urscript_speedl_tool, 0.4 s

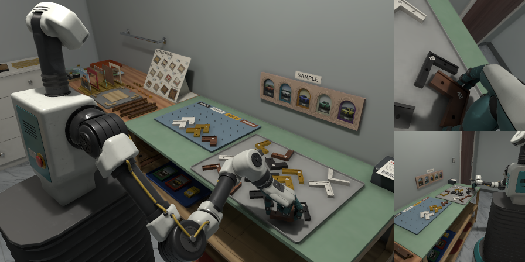R 234 718 734, 3 100 -1, 95 -3 -30, 69, tips 15 6 125, 24 89 126, 6 89 125, -10 41 57, -21 40 52. Base. Camera 754, -3 47 88, 100 6 0

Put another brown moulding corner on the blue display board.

speedl(in_tool([0.108, -0.054, -0.049, 0.00, 0.01, -0.43]), a=5)
rq_move(112)
set_thumb([0.000, 0.000, 0.000])
set_index([0.000, 0.000, 0.000])
set_middle([0.000, 0.000, 0.000])
set_ring([0.000, 0.000, 0.000])
set_little([0.000, 0.000, 0.000])
set_base([0.000, 0.000, 0.000])
